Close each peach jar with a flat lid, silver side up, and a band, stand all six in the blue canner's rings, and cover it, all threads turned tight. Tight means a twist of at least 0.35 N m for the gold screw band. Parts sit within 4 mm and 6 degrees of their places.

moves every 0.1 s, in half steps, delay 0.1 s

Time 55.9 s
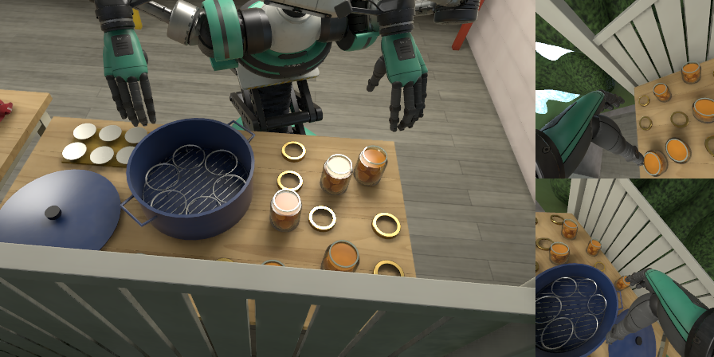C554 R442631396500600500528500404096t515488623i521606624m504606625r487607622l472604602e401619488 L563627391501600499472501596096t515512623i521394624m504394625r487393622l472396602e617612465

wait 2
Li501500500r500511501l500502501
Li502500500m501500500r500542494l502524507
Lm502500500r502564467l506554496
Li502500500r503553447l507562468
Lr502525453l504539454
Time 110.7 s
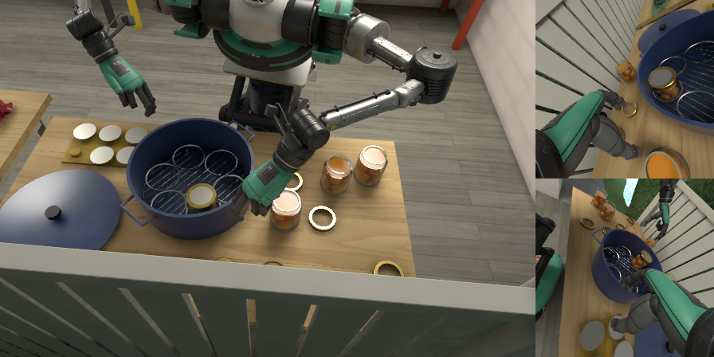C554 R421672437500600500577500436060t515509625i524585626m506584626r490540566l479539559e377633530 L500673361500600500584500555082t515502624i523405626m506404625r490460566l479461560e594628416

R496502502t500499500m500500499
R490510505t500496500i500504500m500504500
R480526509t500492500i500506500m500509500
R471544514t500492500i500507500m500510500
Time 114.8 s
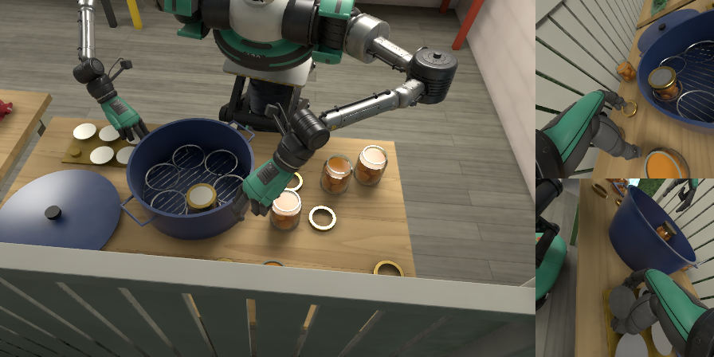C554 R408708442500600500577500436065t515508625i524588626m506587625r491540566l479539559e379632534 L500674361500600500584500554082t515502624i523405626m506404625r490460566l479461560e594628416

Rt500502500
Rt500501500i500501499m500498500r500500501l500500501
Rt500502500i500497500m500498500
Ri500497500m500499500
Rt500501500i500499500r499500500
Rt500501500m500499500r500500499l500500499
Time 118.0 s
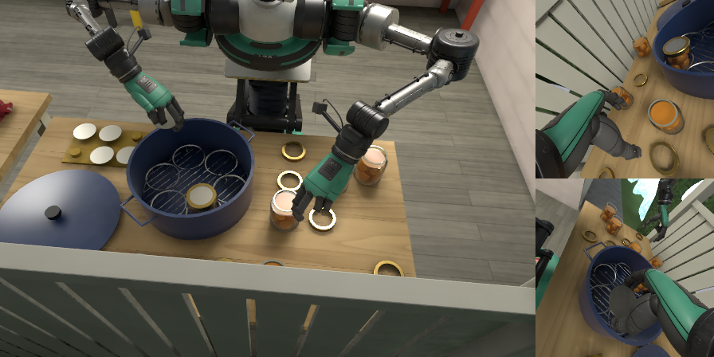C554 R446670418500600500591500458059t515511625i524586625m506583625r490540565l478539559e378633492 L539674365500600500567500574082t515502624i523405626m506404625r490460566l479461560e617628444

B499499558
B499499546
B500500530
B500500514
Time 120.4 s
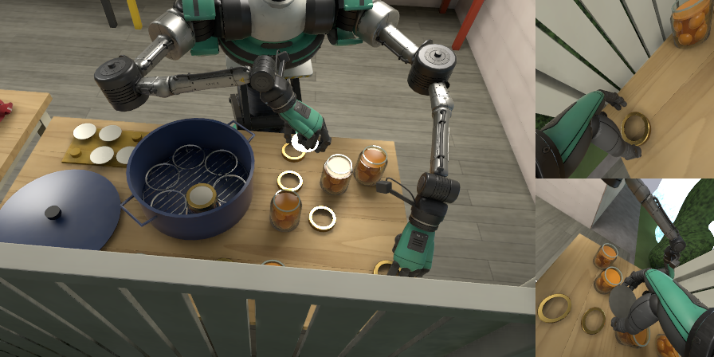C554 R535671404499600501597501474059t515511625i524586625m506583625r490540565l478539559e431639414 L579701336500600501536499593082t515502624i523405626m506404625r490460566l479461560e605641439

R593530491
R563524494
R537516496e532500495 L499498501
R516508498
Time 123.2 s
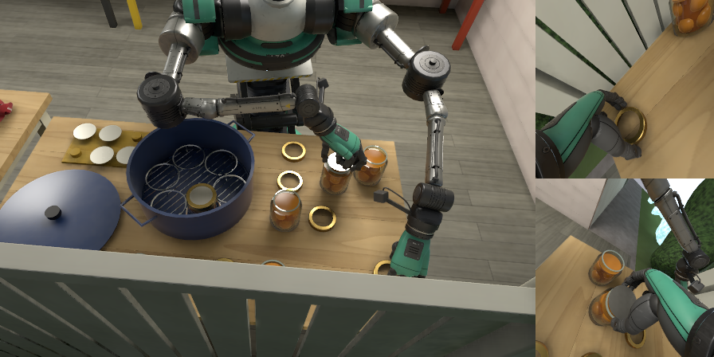C554 R554688404501600500596499474061t515509624i524586625m506584625r490540565l478539559e445646412 L580709335500600500536500593082t515502624i523405626m506404625r490460566l479461560e603646438

hold
hold
R499502501
Rt500502500m500498500 Lt500498500i500502500m500503500
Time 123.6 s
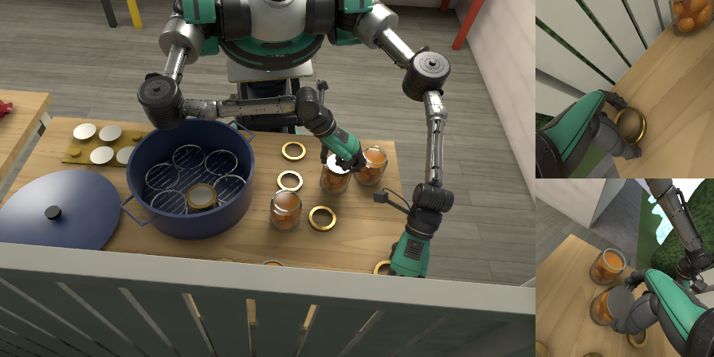C554 R553689404500600500596500474062t515509624i524586625m506585625r490540565l478539559e445646412 L580709335500600500536500593082t515502624i523405626m506404625r490460566l479461560e603646438

Rt500501500i500499500m500499500 Lt500492500i500508500m500509500
Rt500499500i500501500m500501500 Lt500499500i501500500m500501500
Rt500498500i500502500m500501500 Lt500494500i500502500m500503500r500500499l500500499
Rt500498500i500502500m500502500 Lt500498500i500503500m500504500r500500501l501500500
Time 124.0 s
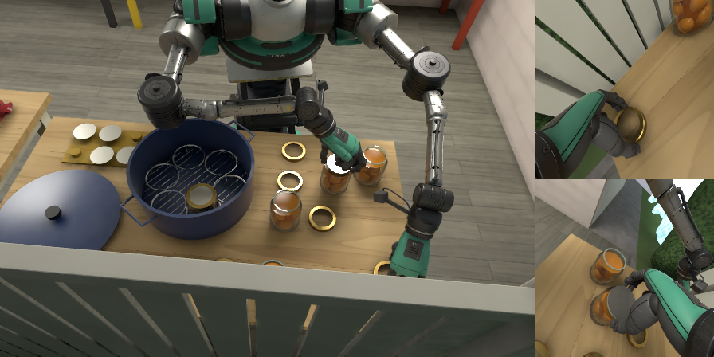C554 R553689404500600500596500474064t515508624i524587625m506586625r490540565l478539559e445647412 L580709335500600500536500593075t515498625i524407626m506408625r490460566l479461560e603646438

Rt500497500i500503500m500503500 Lt500496500i500504500m500505500r500500501
R500498500t500494500i500506500m500506500 Lt500500499i500504500m500505500r500500501
Rt500493500m500507500r500500501l500500501 L500498500t500498500i500499500m500501500
Lt500493500i500501500m500502500r500500498l500500499
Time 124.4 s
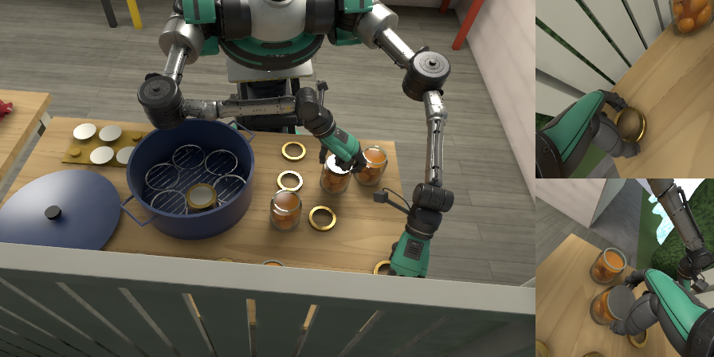C554 R553689404500600500596500474075t515503625i524593625m506592625r490540565l478539559e445647412 L580709335500600500536500593070t515497624i524411626m506412625r490460566l479461560e603646438

Lt500487501i500503500m500503500r500500497l500500497
Li500505500m500505499
Lt500488500i499507500m500507499r500500497l501500497
Rl501500500 Lm500508499r500500497l501500497
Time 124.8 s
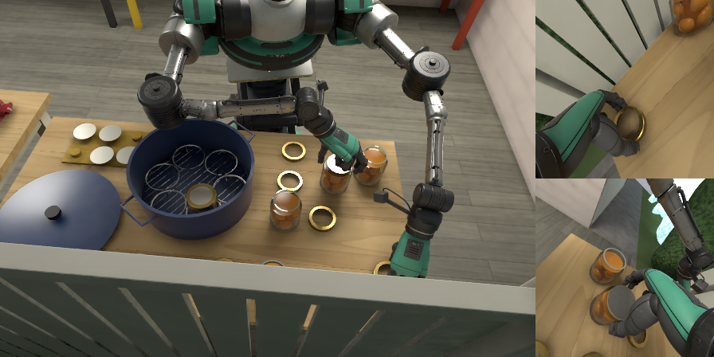C554 R553689404500600500596500474079t515500624i524594625m506594625r490540566l478539559e445647412 L580709335500600500536500593068t515494625i524411625m506412625r490460563l479461557e603646438

hold
R500496500 L499496501r500500497l500500498
R499486501 L497488506500498500500r500500497l500500498
R493474502 L496476513500492500500
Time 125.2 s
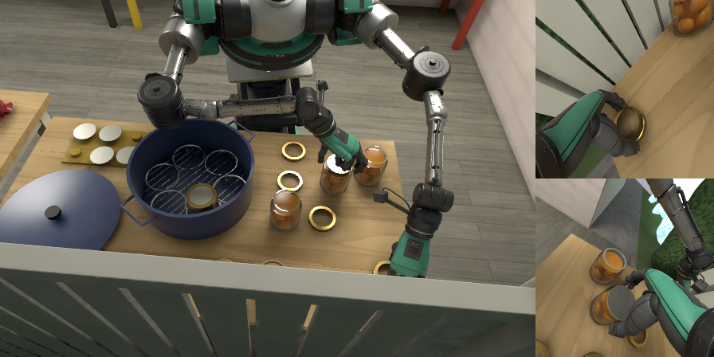C554 R553688404500600500596500474079t515500624i524594625m506594625r490540566l479539559e445646412 L579709335500600500535500594068t515495625i524412625m506412625r490460560l479461554e604645438

R475460504500496500500 L488458533500482500500i500505500m500506500r500499497l500499498
R454452509500490500500e456476506 L481444556500472500500
R427454511500484500500e430478514 L470436579500460500500
R404462515500480500500 L465434593501450499500
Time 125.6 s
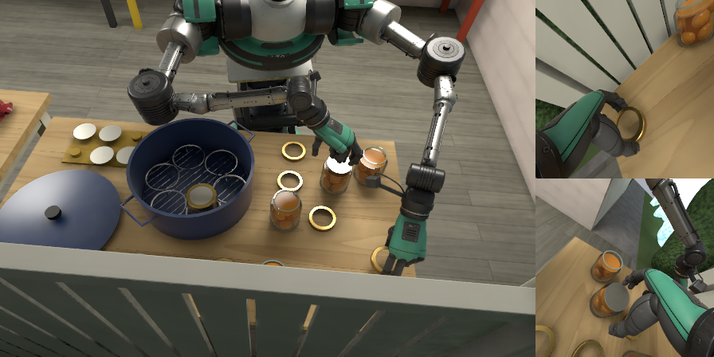C554 R545680405500600500598500480079t515500624i524594625m506594625r490540566l479539559e436642413 L576699345500600500517500599068t515495625i524411625m506412625r491459557l479460552e614635446

R386470517500476500500 L461434603501444499500t501488500m500507499r499499499l500499499e538442544
R373476518501474501500 L458432609503440500500e524450533
R366484520501472501500 L457436616503438500500e514460524
R365490519501472501500 L456442620503438500500r500498499e502462513
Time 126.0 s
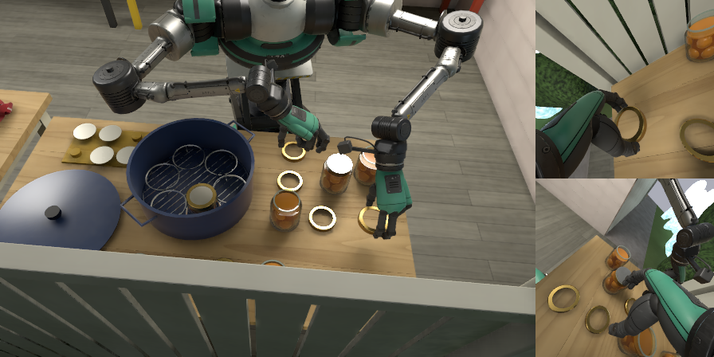C554 R520675408501600499600499497079t515500624i524594625m506594625r490540566l479539559e414642423 L567685367500600499476501597068t515495625i524412625m506412625r490459556l478459551e620625453

R365494519501472501500 L455454622503438500500e492466500
R365496519501472501500 L453464623504440498500e481468488
R363500520501472501500 L457480616504444498500e474476478
R363500520501472501500 L462490602504452498500e469482474
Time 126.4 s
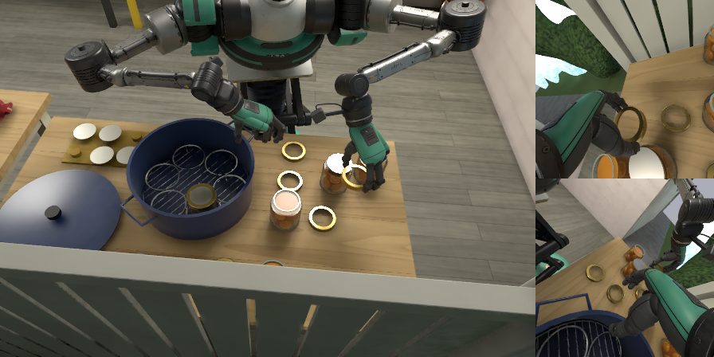C554 R492674412501600499599499516079t515500624i524594625m506594625r490540566l479539559e395641442 L558678392499600499439501579067t515495625i524412625m506412625r490457556l478459551e618619453

R363500520503472503500 L471498575504464498500
R365500519503472503500 L482500549504476498500
R365502519501472501500 L491504524
R365500519501470501500 L496500507503496500500
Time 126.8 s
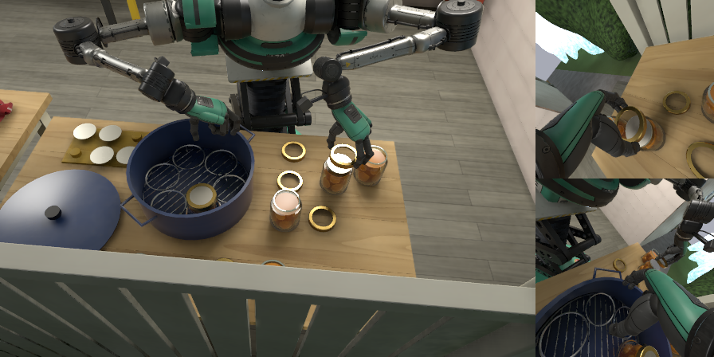C554 R465674416501600499594499535079t515500624i524594625m506594625r490540566l479539559e385636463 L554678403500600499425500566067t515495625i524412625m506412625r490457556l478459551e614618449

R365500519501470501500 L499500501
R363500520501472501500
R363500520501472501500e493486557
R363500520501472501500
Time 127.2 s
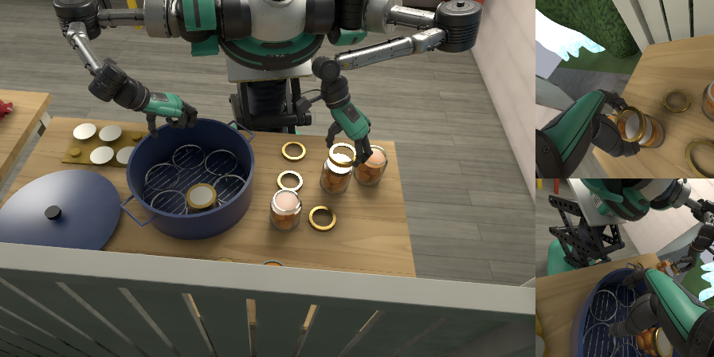C554 R438674420501600499585499553079t515500624i524594625m506594625r490540566l479539559e382632478 L554678403500600500425500566067t515495625i524412625m506412625r490457556l478459551e614618449

R368504519500472503500
R375508517502474504500
R394522513503478503500
R420540510503484503500
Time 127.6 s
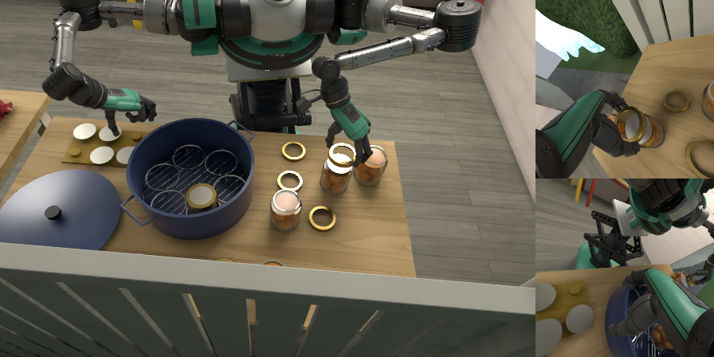C554 R413676423501600499574500567079t515500624i524594625m506594625r490540566l479539559e382630484 L554678403500600500425500566067t515495625i524412625m506412625r490457556l478459551e614618449

R449564507501490501500
R476580505
R493582502500498503500
R499574499
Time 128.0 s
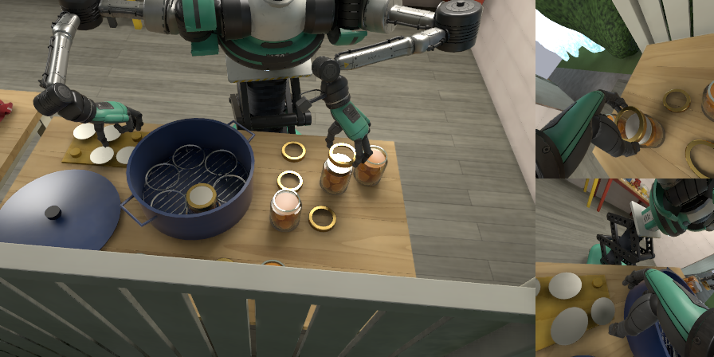C554 R406691424501600500571499570079t515500624i524594625m506594625r490540566l479539559e382630484 L554678403500600500425500566067t515495625i524412625m506412625r490457556l478459551e614618449

R499556499
R499536501
R501518501
R501506501
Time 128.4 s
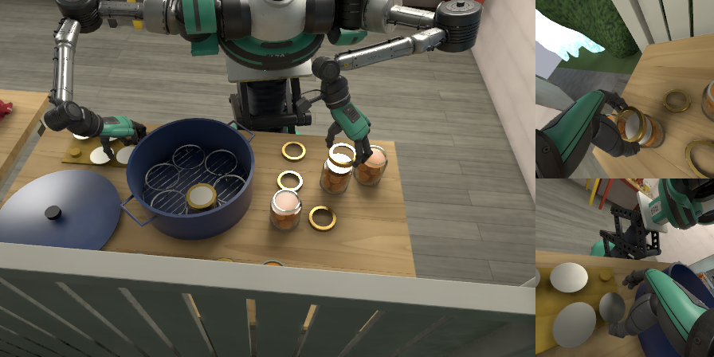C554 R406699424500600500571500570079t515500624i524594625m506594625r490540566l479539559e382630482 L554678403500600500425500566067t515495625i524412625m506412625r490457556l478459551e614618449

Lt499488499i499506500
hold
hold
hold
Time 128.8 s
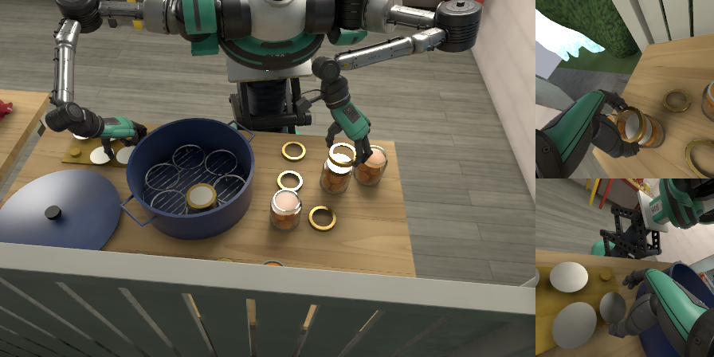C554 R406699424500600500571500570079t515500624i524594625m506594625r490540566l479539559e382630482 L554678403500600500425500566067t514495624i524412625m506412625r490457556l478459551e614618449

hold
R499508499 L499506501
R499518499 L499516501
R497532500 L497526500
R496538502 L497530500
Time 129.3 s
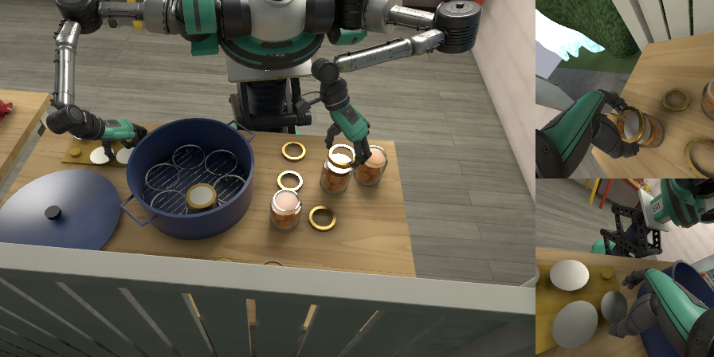C554 R406703423500600500571500570079t515500624i524594625m506594625r490540566l479539559e382631481 L554681403500600500425500566067t514495624i524412625m506412625r490457556l478459551e614619448

R494534500 L499526501t501488500
R497524500 L499520501
R500512500 L499514501
R500504500 L500510500
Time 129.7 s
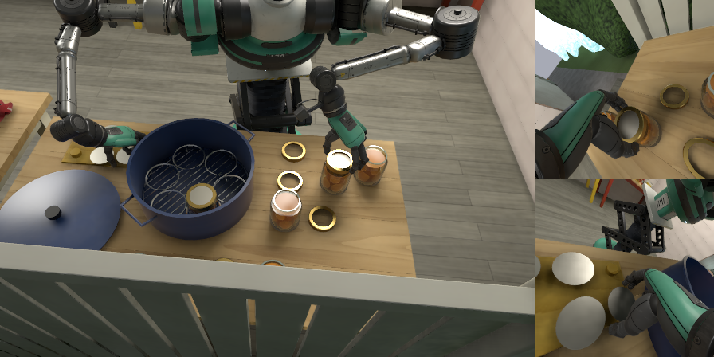C554 R406708423500600500571500570079t515500624i524594625m506594625r490540566l479539559e382631480 L553686403500600500425500566067t515495624i524412625m506412625r490457556l478459551e613621447

hold
hold
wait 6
Rt500505500i500494500m500494500
Rt500511500i500490500m500489500
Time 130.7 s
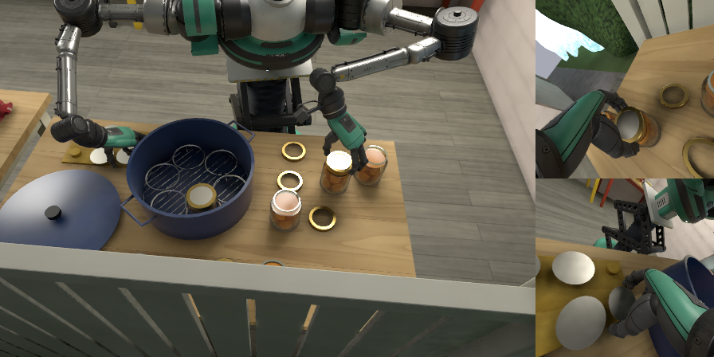C554 R405709423500600500571500570079t515500624i524594625m506594625r490540566l479539559e382631480 L554686403500600500425500566068t515495624i524412625m506412625r490457556l478459551e613622447

Rt500501500i500499500m500499500
Rt500501500i500499500m500499500
Rt500503500i500497500m500497500
Rt500502500i500498500m500497500
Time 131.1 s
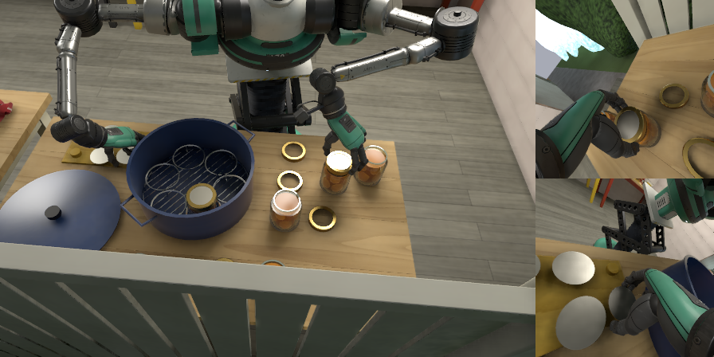C554 R405708423500600500571500570069t515504625i524589625m506589625r490540566l479539559e382631480 L554686403500600500425500566068t515495624i524412625m506412625r490457556l478459551e613622447

Rr500500499l500500499
Rt500502500i500498500m500498500r500500501l500500501
Rt500501500i500499500m500499500r499500500l500501500
hold
Rt500499500l501500500
Rt500501500i500499500m500499500l500499500
Ri500498500 Lt502487500
Rt500501500i500499500
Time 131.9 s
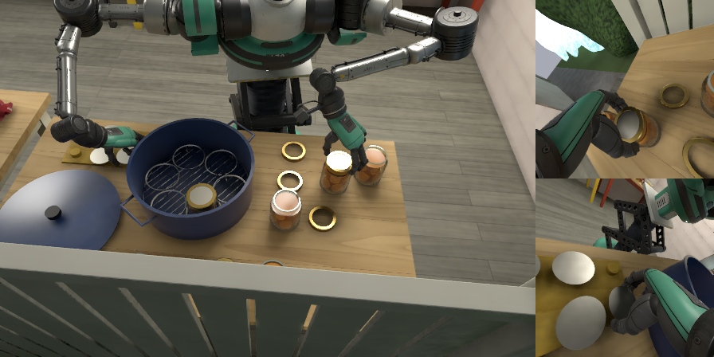C554 R405708423500600500571500570061t515508625i524584626m506584625r490540566l478539559e382631480 L554686403500600500425500566068t515495624i524412625m506412625r490457556l478459551e613622447

Rt500501500r501500499l500500499
Ri500499500r501500500l501500500
R500498500 L500502500499512499500
R500494500l501500500 L501506501500532500500
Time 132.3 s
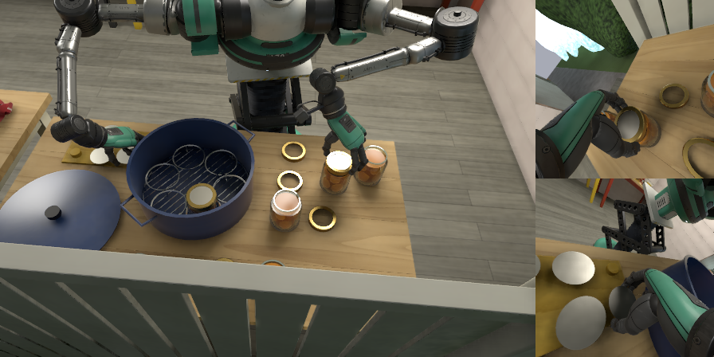C554 R405708423500600500571500570060t515509625i524584626m506584625r490540565l479539559e382631480 L553686403500600500427500568068t516495624i524412625m506413625r490457556l478459551e614622447

R500480500m500499500r500501499l500501499 L501508501500562500500t500487500e545500545
R501460501 L501510501500590503500e562506572
R501432501t500501500 L501510501500606503500e570516590
R501404501 L501510501501614501500e570526598
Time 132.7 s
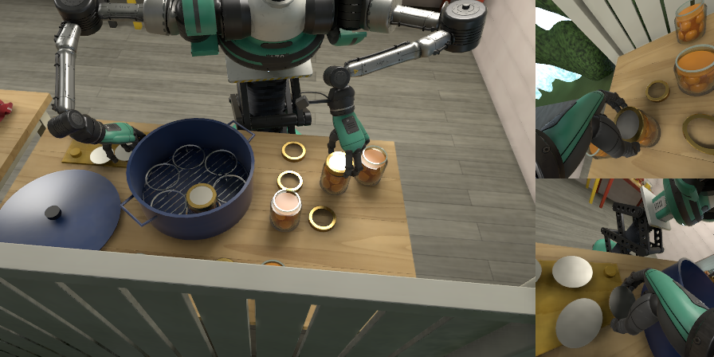C554 R405701423500600500571500570060t515509625i524583626m506583625r490541565l479540558e382631482 L553687403500600500474500597067t516495624i523412625m506413625r490457556l478459551e625623460

R506394497500502500500 L503508503500612500500e551524589
R512400490500506500500e500504500 L503508503500604503500t498487500
R522412479501508499500 L501508501500596503500
R534438466501514499500 L501508499500592503500
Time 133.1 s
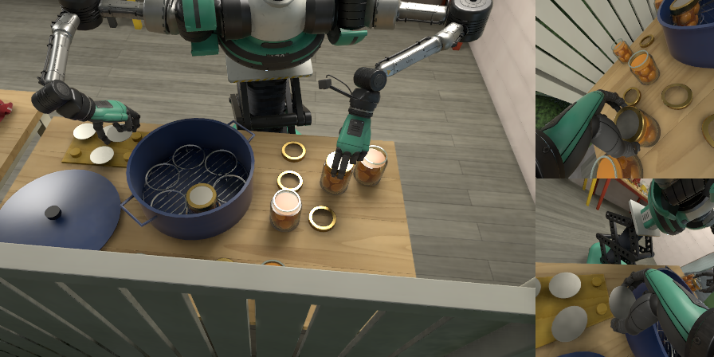C554 R408680422500600499573500568059t515509625i524583626m506583625r490541565l479540558e382631483 L554688403500600500546500589067t515494624i523412625m506412625r490457556l478459551e633627474

R547458453500520500500 L501506499501590501500
R560474441500524500500 L503506497501588501500
R571488433500528500500 L501506499500590503500
R581498425501532499500 L501506499500592503500
